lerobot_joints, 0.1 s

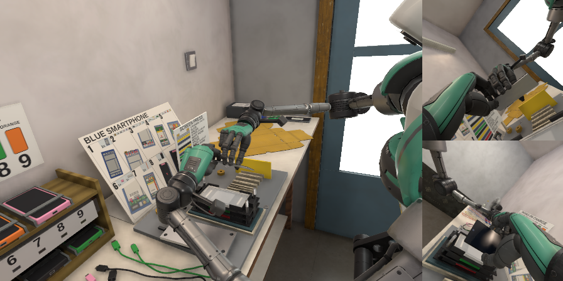R joints 63 49 -61 100 132 -47 -68, 475 -14 156, 5 61 -79, 1 79 61, 56, tips 15 12 125, 24 83 125, 6 83 125, -9 40 60, -21 40 54. L joints 38 26 -26 85 128 -63 -84, 519 13 169, 13 -87 -47, 5 48 -87, 0, tips 15 -41 124, 24 -54 125, 5 -54 125, -10 -42 56, -22 -42 51. Torso joints 258. Base. Camera 198 558 494, 47 -79 -38, -87 -48 -9
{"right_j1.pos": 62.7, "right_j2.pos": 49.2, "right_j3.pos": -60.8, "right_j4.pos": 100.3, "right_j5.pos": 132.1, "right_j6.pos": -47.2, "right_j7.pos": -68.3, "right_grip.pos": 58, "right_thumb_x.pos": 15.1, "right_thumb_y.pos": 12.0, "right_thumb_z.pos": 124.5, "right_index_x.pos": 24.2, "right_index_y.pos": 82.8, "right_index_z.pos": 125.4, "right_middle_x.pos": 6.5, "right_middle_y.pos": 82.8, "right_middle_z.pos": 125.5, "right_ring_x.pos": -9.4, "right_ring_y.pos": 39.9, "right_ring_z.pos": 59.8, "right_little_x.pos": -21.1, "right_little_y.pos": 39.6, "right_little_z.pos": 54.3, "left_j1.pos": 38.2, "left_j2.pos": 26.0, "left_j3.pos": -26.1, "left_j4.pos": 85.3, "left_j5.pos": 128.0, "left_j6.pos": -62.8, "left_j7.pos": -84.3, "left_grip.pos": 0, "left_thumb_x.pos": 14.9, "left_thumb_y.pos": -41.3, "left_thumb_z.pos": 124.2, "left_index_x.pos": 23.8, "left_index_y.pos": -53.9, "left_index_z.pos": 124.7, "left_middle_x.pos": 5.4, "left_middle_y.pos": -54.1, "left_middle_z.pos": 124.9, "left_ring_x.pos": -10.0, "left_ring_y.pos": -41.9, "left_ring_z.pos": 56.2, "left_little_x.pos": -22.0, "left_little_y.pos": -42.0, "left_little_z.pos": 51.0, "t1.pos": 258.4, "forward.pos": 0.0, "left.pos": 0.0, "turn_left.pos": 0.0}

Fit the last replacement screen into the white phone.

{"right_j1.pos": 62.7, "right_j2.pos": 49.2, "right_j3.pos": -60.8, "right_j4.pos": 100.3, "right_j5.pos": 132.1, "right_j6.pos": -47.2, "right_j7.pos": -68.4, "right_grip.pos": 42, "right_thumb_x.pos": 17.2, "right_thumb_y.pos": 46.6, "right_thumb_z.pos": 116.5, "right_index_x.pos": 22.2, "right_index_y.pos": 64.8, "right_index_z.pos": 123.4, "right_middle_x.pos": 5.5, "right_middle_y.pos": 65.8, "right_middle_z.pos": 121.5, "right_ring_x.pos": -9.4, "right_ring_y.pos": 40.9, "right_ring_z.pos": 57.4, "right_little_x.pos": -21.2, "right_little_y.pos": 40.9, "right_little_z.pos": 51.7, "left_j1.pos": 38.2, "left_j2.pos": 26.0, "left_j3.pos": -26.1, "left_j4.pos": 85.3, "left_j5.pos": 128.0, "left_j6.pos": -62.8, "left_j7.pos": -84.3, "left_grip.pos": 0, "left_thumb_x.pos": 15.4, "left_thumb_y.pos": -42.7, "left_thumb_z.pos": 123.8, "left_index_x.pos": 23.3, "left_index_y.pos": -53.4, "left_index_z.pos": 124.2, "left_middle_x.pos": 5.4, "left_middle_y.pos": -53.6, "left_middle_z.pos": 124.4, "left_ring_x.pos": -10.0, "left_ring_y.pos": -42.0, "left_ring_z.pos": 56.2, "left_little_x.pos": -21.6, "left_little_y.pos": -42.0, "left_little_z.pos": 50.9, "t1.pos": 258.4, "forward.pos": 0.2, "left.pos": 0.1, "turn_left.pos": 0.0}
